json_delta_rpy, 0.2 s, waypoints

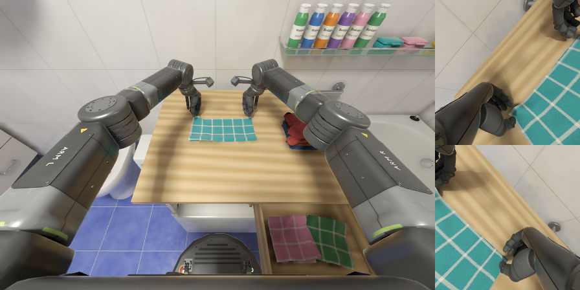R 669 -143 857, -30 -5 -95, 94 16 -31, 20, tips 15 29 124, 21 65 125, 4 65 125, -12 65 122, -28 67 109. L 669 103 856, -30 7 -95, -93 21 31, 20, tips 15 -29 124, 21 -64 126, 4 -64 125, -12 -65 121, -27 -67 110. Base. Head 0 50. Camera 96 -1 1364, 60 0 -80, 0 -100 0

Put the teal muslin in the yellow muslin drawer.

{"right": {"position": {"x": 4.2, "y": 1.0, "z": 16.8}, "rotation": {"roll": 1.0, "pitch": -3.7, "yaw": 1.7}, "thumb": {"thumb_x": 0.0, "thumb_y": 0.1, "thumb_z": 0.0}, "index": {"index_x": 0.0, "index_y": -0.1, "index_z": 0.0}, "middle": {"middle_x": -0.2, "middle_y": 0.6, "middle_z": 0.0}, "ring": {"ring_x": 0.0, "ring_y": 0.1, "ring_z": 0.0}, "little": {"little_x": -0.5, "little_y": -0.8, "little_z": 0.5}}, "left": {"position": {"x": 4.2, "y": 6.5, "z": 17.2}, "rotation": {"roll": -1.0, "pitch": -3.9, "yaw": 0.6}, "thumb": {"thumb_x": 0.0, "thumb_y": 0.4, "thumb_z": 0.6}, "index": {"index_x": 0.0, "index_y": 0.1, "index_z": 0.0}, "middle": {"middle_x": 0.0, "middle_y": -0.2, "middle_z": 0.1}, "ring": {"ring_x": 0.0, "ring_y": -0.1, "ring_z": 0.0}, "little": {"little_x": 0.0, "little_y": -0.2, "little_z": 0.0}}}
